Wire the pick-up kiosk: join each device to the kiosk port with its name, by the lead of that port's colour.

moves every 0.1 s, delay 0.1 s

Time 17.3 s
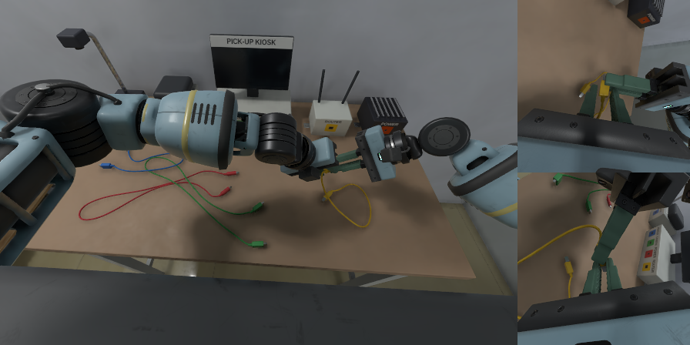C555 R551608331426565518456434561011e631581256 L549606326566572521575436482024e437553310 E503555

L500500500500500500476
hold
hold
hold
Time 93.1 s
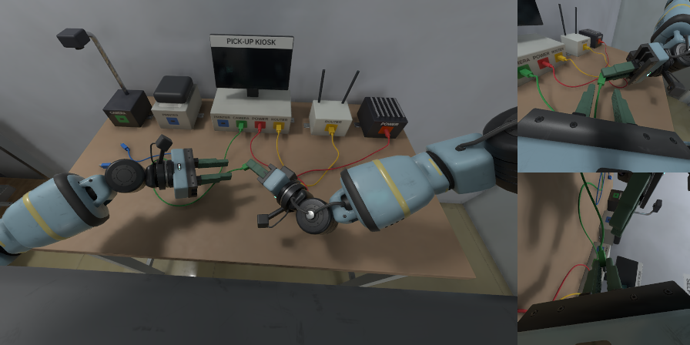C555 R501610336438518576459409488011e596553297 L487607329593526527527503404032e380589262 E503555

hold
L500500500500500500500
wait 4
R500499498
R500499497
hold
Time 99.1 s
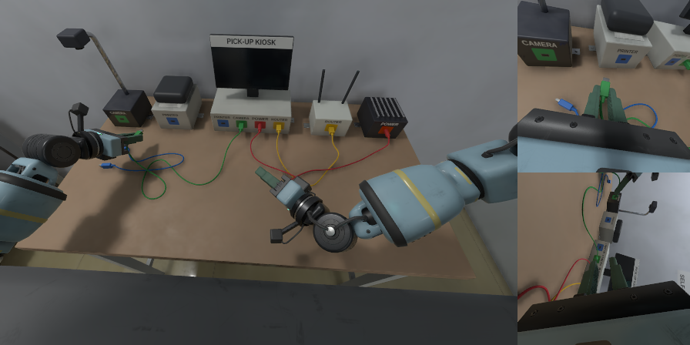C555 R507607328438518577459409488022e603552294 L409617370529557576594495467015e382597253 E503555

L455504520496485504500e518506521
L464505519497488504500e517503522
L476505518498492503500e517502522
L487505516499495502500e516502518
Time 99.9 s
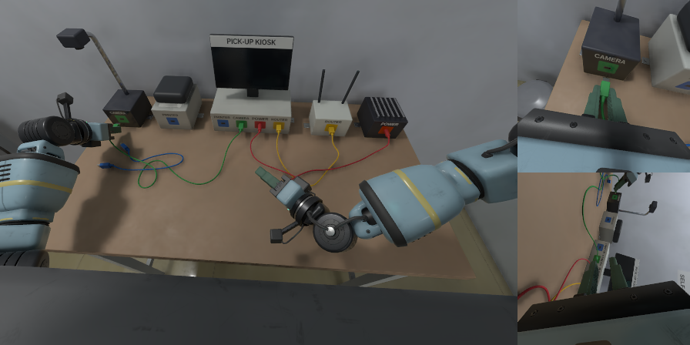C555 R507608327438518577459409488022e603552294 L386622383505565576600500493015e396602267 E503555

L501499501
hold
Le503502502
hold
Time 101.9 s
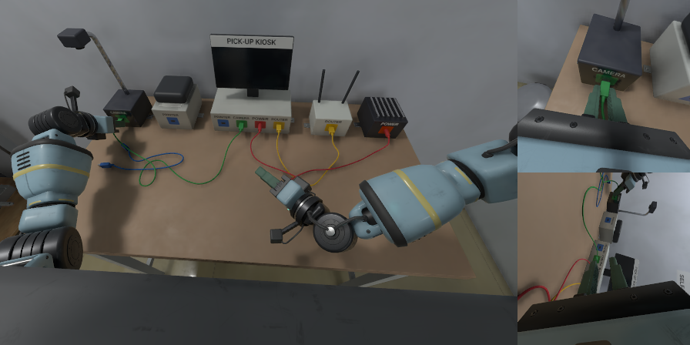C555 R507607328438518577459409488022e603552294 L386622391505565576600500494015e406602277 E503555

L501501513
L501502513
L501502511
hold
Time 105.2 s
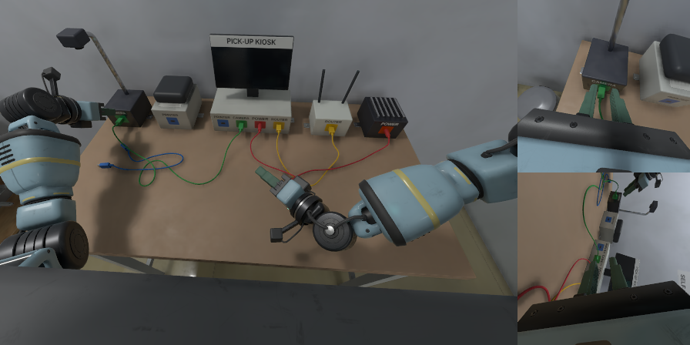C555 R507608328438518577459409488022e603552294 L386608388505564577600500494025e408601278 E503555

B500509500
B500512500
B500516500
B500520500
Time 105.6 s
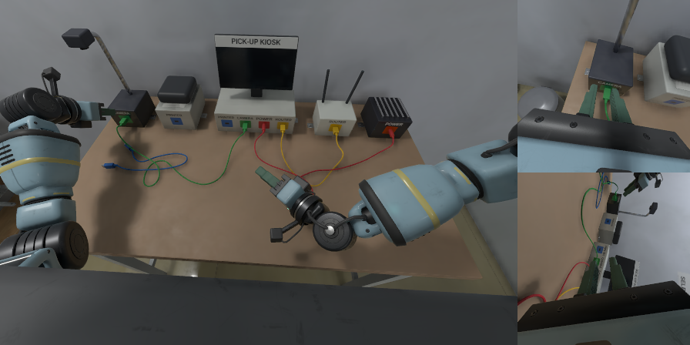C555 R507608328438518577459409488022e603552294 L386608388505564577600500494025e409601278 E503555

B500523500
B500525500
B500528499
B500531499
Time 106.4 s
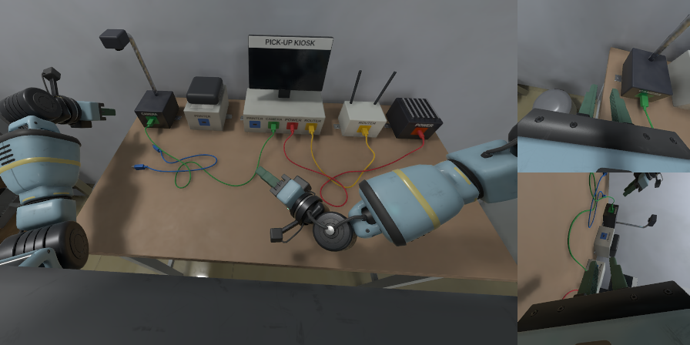C555 R507608328438518577459409488022e605552294 L386608388505564577600500494025e410601278 E503555

B500538500
B501538499
B501538499
B500538500
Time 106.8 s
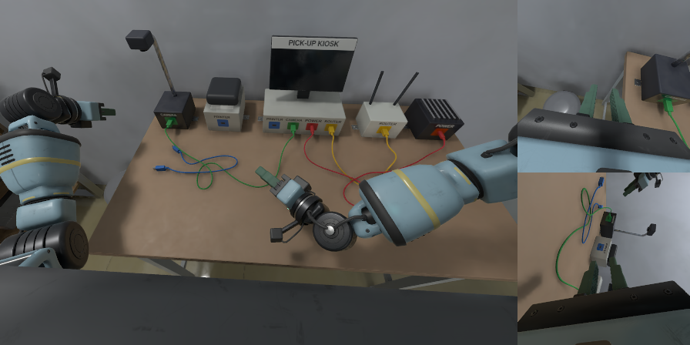C555 R507608328438518577459409488022e605552294 L386608388505564577600500494025e410601278 E503555

B500537500
B500536500
B500535500
B500533500
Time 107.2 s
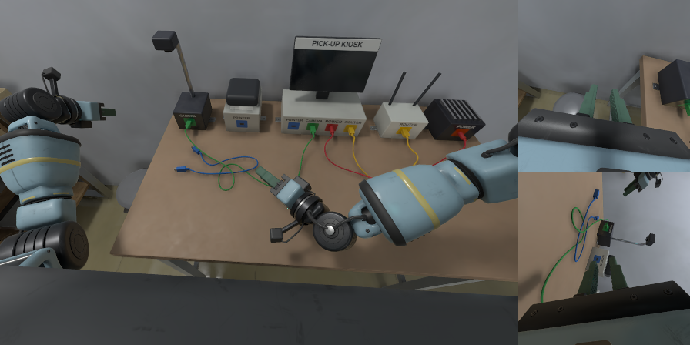C555 R507608328438518577459409488022e605552294 L386608388505564577600500494025e410601278 E503555

B500531499
B500529499
B500526500
B500523500
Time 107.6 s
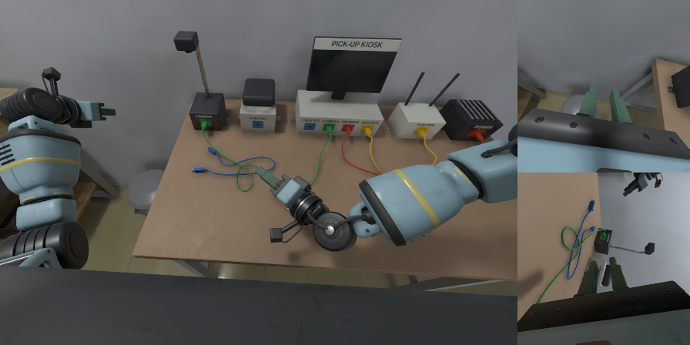C555 R507608328438518577459409488022e604552294 L386608388505564577600500494025e410601278 E503555

B500520500
B500517500
B500514500
B500510500
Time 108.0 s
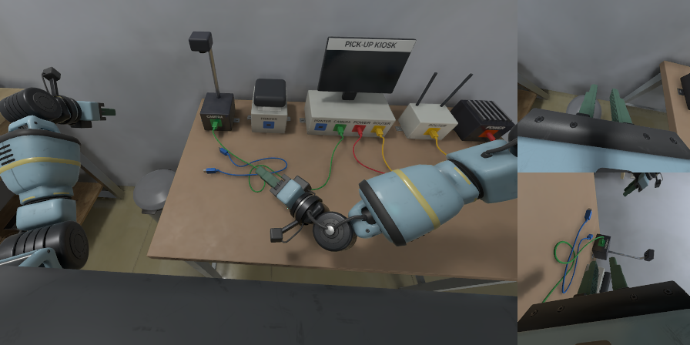C555 R507608328438518577459409488022e604552294 L386608388505564577600500494025e409601278 E503555

B500506500
hold
hold
hold
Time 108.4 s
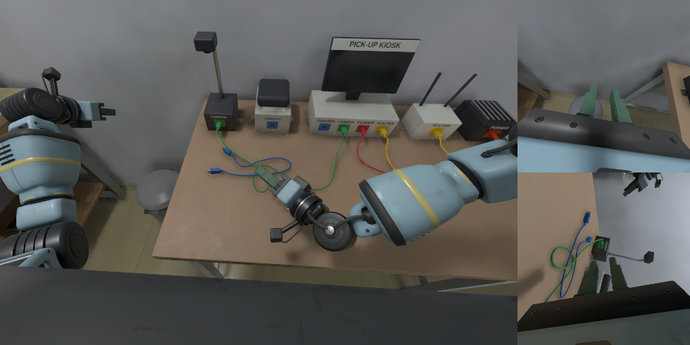C555 R507608328438518577459409488022e603552294 L386608388505564577600500494025e409601278 E503555

hold
hold
R500500500498500501500 L504501498499502501500
R501500499495499501500 L510501495498504502500
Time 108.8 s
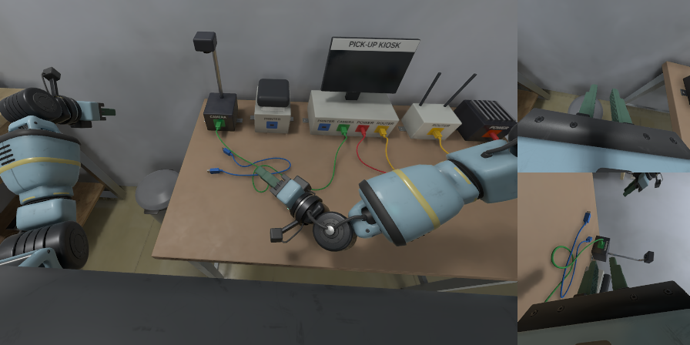C555 R507608328438518577460409489022e603552294 L386608388505564577600500494025e408601278 E503555

R502499498491498502500 L517502491496508504500
R502499498487498503500 L524504488494511505500
R502500497485498504500 L529504486493513506500
R503500496483497505500 L532504484493514507500
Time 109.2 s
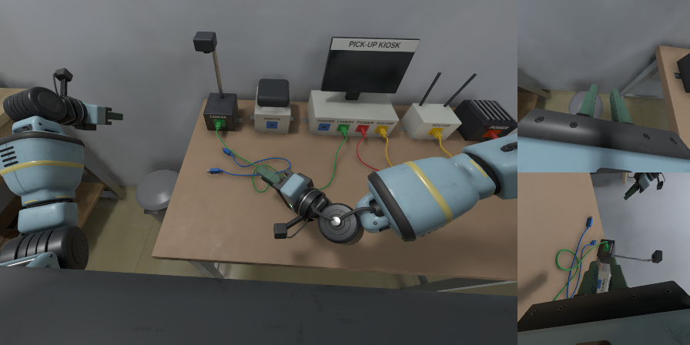C555 R508608328435527572463407502022e605549293 L394609383510570571598506480025e408603277 E503555

R503499496482497505500 L533504483492515507500
R503498497483497505500 L533504483492515507500
R502498496483497505500 L532504483492515507500e498500499
R502499496483498505500 L533505483492515507500e498499500
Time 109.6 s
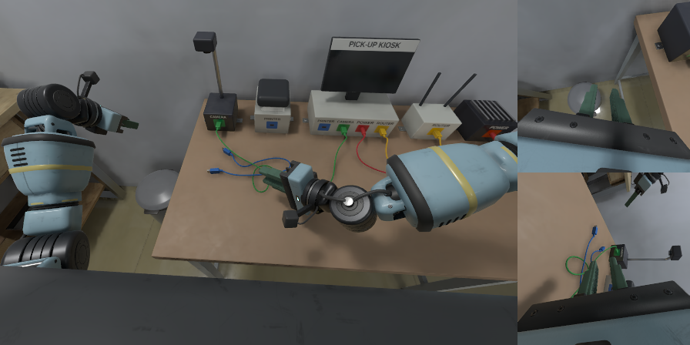C555 R509607326430538560471408524022e611544290 L409611376516579560590513458025e409604275 E503555

R502499497483499506500 L532504483492515507500
R501499498484501506500 L532504483492515507500
R501499499485504507500 L532504483492515507500
R500499499485506508500 L532504483492515507500
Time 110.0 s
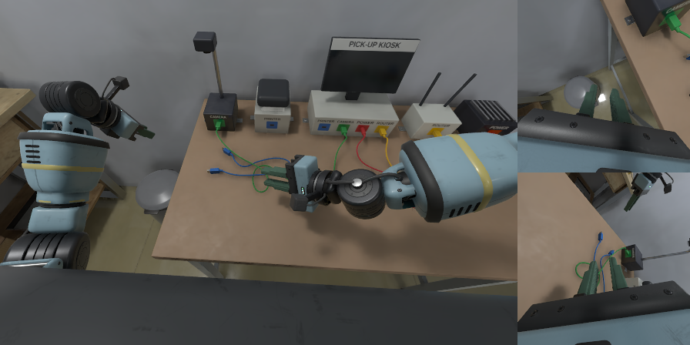C555 R509607325426545550479414547022e615541287 L423613368519587546576517437025e409604276 E503555

R500500500484509510500 L531503483492515507500
R500500500482511512500 L531503483492515507500
R500500500477514515500 L532503483492515507500
R500500500471517518500 L532504482492515507519
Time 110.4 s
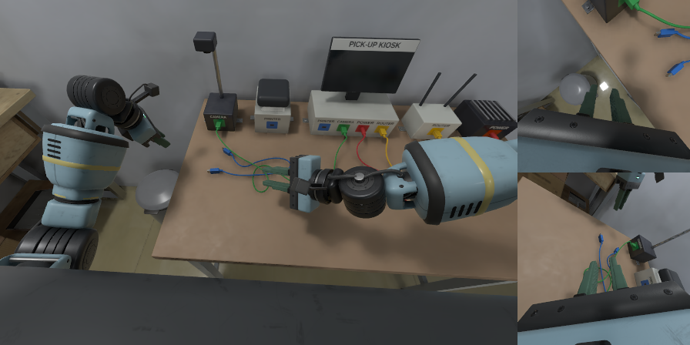C555 R510607325425545548502428570022e617545285 L437614360517593531558516420025e412603278 E503555

R500500500467520520500 L531504482492515507500e508496508
R500499500464522522500 L531503483492515506500e503492510
R500499500462523523500 L530503483492515507500e499488512
R500500500462523524510 L530503483492515507500e498485514
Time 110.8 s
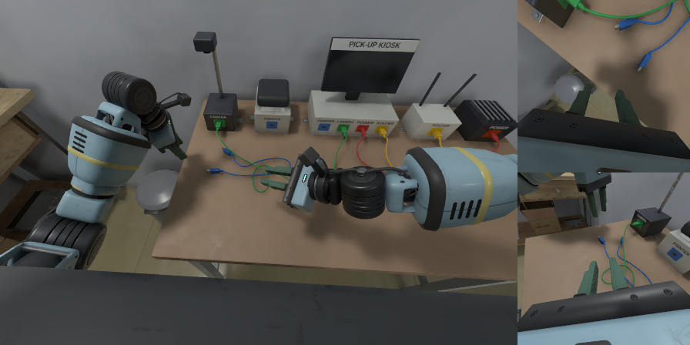C555 R510607325425546548543478587022e620553282 L451616353512598516537511408044e416601282 E503555

R499500500463523524500 L529503484492515507500e499484515
R500500500463523523500 L527503485493514506500e502484515
R500499500466520522500 L523502487494511505500e503485513
R500499501470518519500 L518501490495508504500e503487511
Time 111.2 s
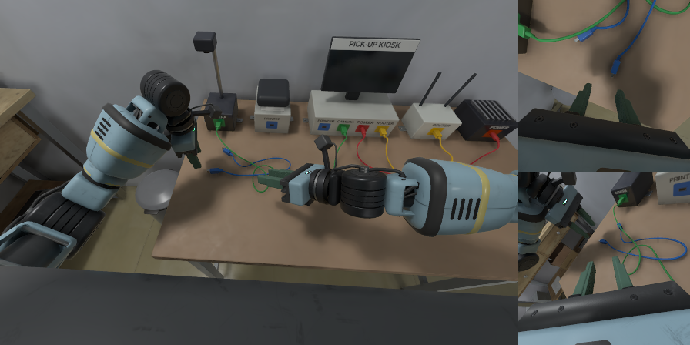C555 R510607324425546548566543561032e623563278 L463617346503600504515504401044e415594288 E503555

R500500500478513514500 L511501494497505502500e501491507
R499500500486509509500 L505501497499503501500e498494504
R499500500493505504500 Le496495502
R500500500498501501500
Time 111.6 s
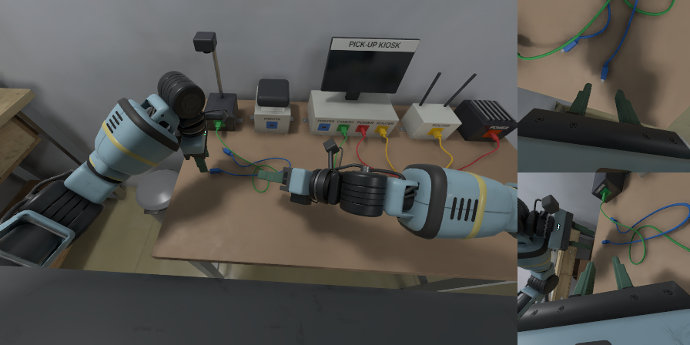C555 R510607325425545549564570532032e623570275 L467618343500600500508500400044e416590292 E503555

Le496494502
R500500500500500500500
hold
hold
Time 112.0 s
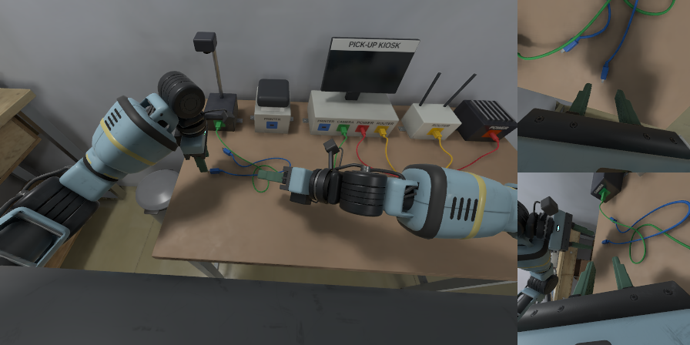C555 R510607325425545549563571531032e623570275 L467618343500600500508500400044e414588293 E503555

hold
hold
hold
R500499498
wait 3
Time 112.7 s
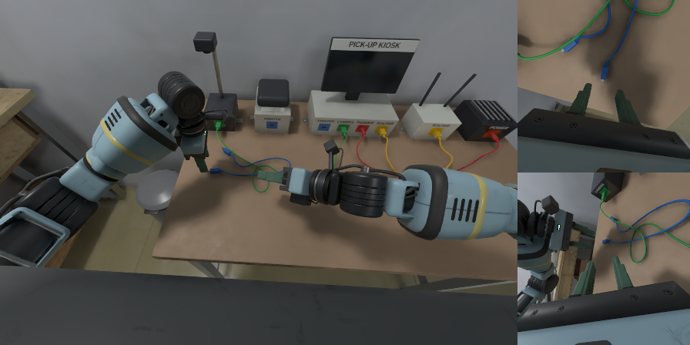C555 R510606324425545549563571531032e623570274 L467618343500600500508500400044e414588293 E503555

L501504500500500500479e497496502
L502509501e496495502
L502514502e498497501
L503518502e500501500
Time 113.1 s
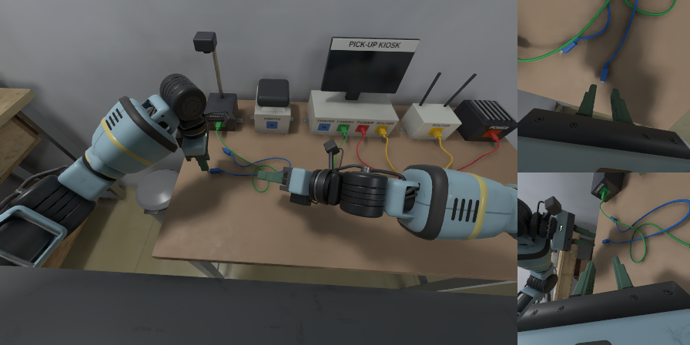C555 R510606324425545549563571531032e623570274 L468619343500600500508500400027e413587293 E503555

L503519502
L501517501499500500500
L500512500
L500508500
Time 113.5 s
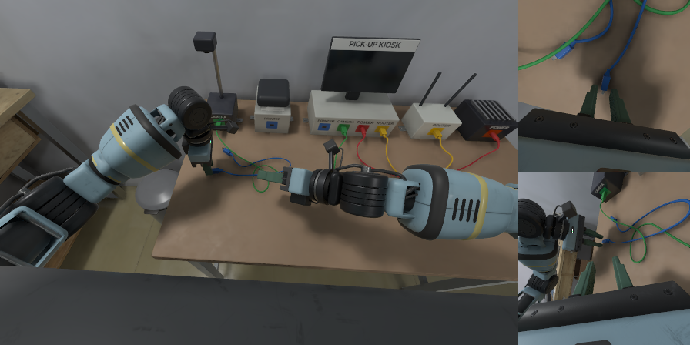C555 R510606324425545549563571531032e623570274 L469626344500600500508500400023e414588292 E503555

L501505500
hold
L500501500
L500500500500500500477
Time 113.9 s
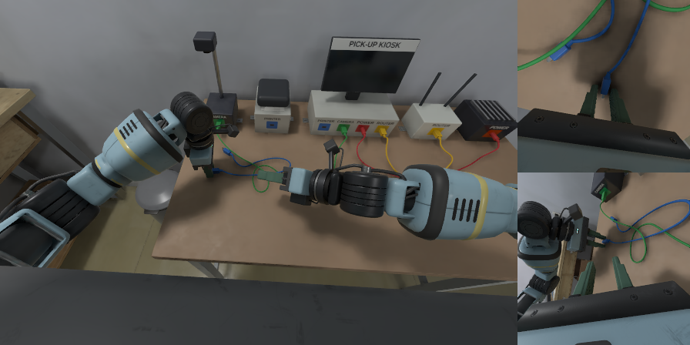C555 R510606324425545549563571531032e623570274 L469630344500600499508499400023e414589292 E503555

hold
hold
L500500500
hold
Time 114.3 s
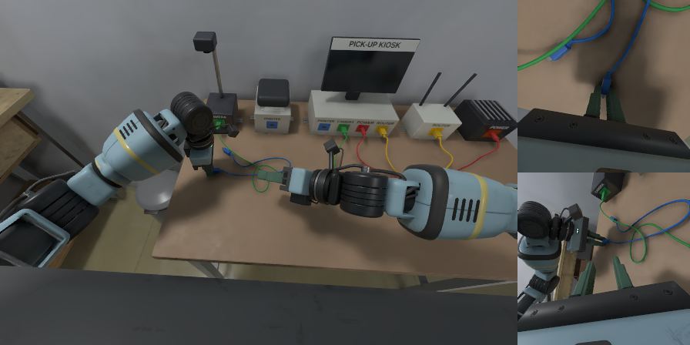C555 R510606324425545549563571531032e623570274 L469630344500600499508499400011e414589292 E503555

hold
L500495500
L500490500
L501485500501501499500
L503482500503503498500
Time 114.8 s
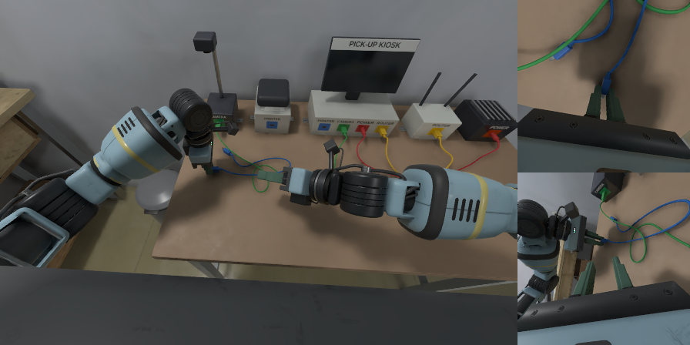C555 R510606324425545549563571531032e623570274 L469627344500600500507499400011e414589292 E503555

L506482499505507498500
L509485498506510497500
L512490497507512496500
L513494496508514495500
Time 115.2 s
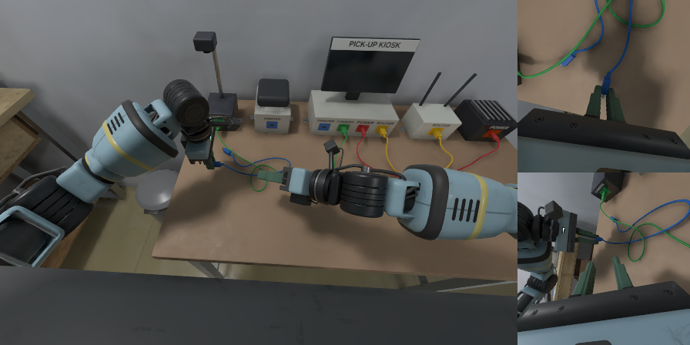C555 R510606324425545549563571531032e623570274 L472620343505600507496507400011e413587293 E503555

L514495496509515494500
L514495497510514494500e490501494
L515495496510514494500e490500495
L515495496509515494500
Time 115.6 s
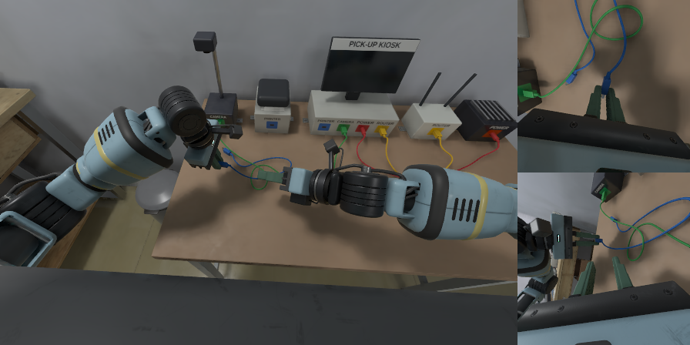C555 R510606324425545549563571531032e623570274 L478618342516597519476523406011e409588290 E503555

L514495496509515494500
L514494496509514494500
L514494496509514495500
L515494496509515495500
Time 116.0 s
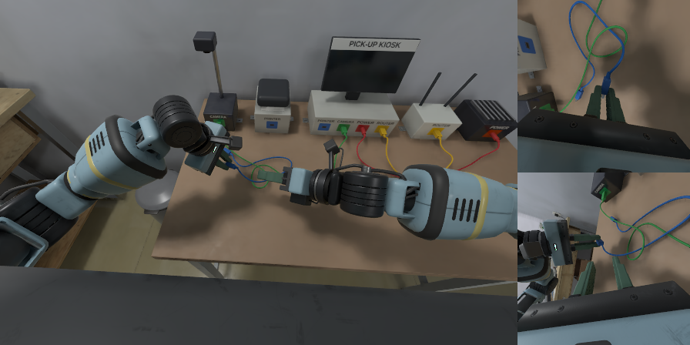C555 R510606324425545549563571531032e623570274 L484615340529592528459538417011e406589288 E503555

L515494495510515494500
L514494495510514494500
L514494495509514495500
L515494495509515495500
